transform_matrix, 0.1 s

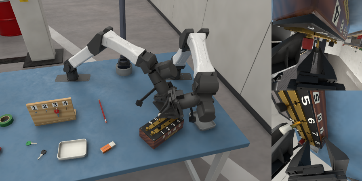R 413 199 833, 36 47 -80, -64 -50 -58, 50. L 466 166 878, -6 -93 -37, 100 -6 0, 14. Camera 1058 46 1504, -77 2 -64, 2 100 0
right matrix: 0.678 -0.639 0.364 0.413 -0.726 -0.502 0.470 0.199 -0.117 -0.583 -0.804 0.833; gripper: 0.050
left matrix: 0.027 0.998 -0.057 0.466 0.368 -0.063 -0.928 0.166 -0.930 0.004 -0.369 0.878; gripper: 0.014

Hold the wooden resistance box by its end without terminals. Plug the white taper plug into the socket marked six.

right matrix: 0.678 -0.639 0.364 0.413 -0.726 -0.504 0.468 0.199 -0.115 -0.581 -0.805 0.833; gripper: 0.048
left matrix: 0.029 0.998 -0.056 0.466 0.367 -0.063 -0.928 0.166 -0.930 0.007 -0.368 0.878; gripper: 0.004
